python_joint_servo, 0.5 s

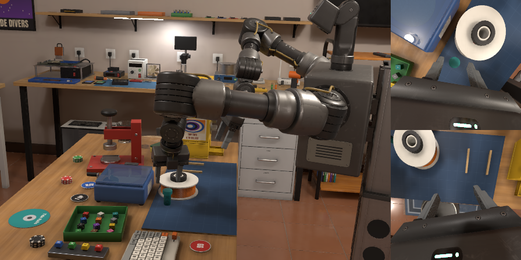R joints 116 14 -114 133 -60 -12 -9, 442 -90 154, 31 14 -94, 55 -83 5, 80. L joints 104 40 -115 115 -52 -4 -71, 526 199 100, 21 -28 -94, -81 -59 0, 56. Torso joints 670. Camera -10 1337 643, 35 -89 -29, -93 -37 3
right.servo_j([2.032, 0.251, -1.994, 2.314, -1.054, -0.211, -0.165])
right.gripper.move(0.080)
left.servo_j([1.811, 0.692, -2.010, 1.999, -0.902, -0.070, -1.239])
left.gripper.move(0.056)
torso.move(0.670)

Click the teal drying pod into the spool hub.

left.servo_j([1.752, 0.681, -2.022, 1.963, -0.875, -0.098, -1.275])
